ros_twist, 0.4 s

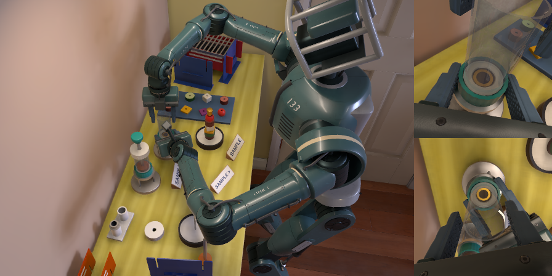R 502 -88 159, 0 1 -100, -100 -3 0, 57. L 500 -84 78, 38 -81 -45, -91 -42 -1, 57. Base. Camera 343 827 1075, 1 -67 -74, -100 -1 0

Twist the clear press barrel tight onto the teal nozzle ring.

right_twist: {linear: {x: -0.001, y: 0.000, z: 0.002}, angular: {x: 0.01, y: -0.02, z: 1.93}}
right_gripper: {position: 0.057}
left_twist: {linear: {x: 0.000, y: 0.000, z: 0.000}, angular: {x: 0.00, y: 0.00, z: 0.00}}
left_gripper: {position: 0.051}
cmd_vel: {linear: {x: 0.000, y: 0.000}, angular: {z: 0.000}}
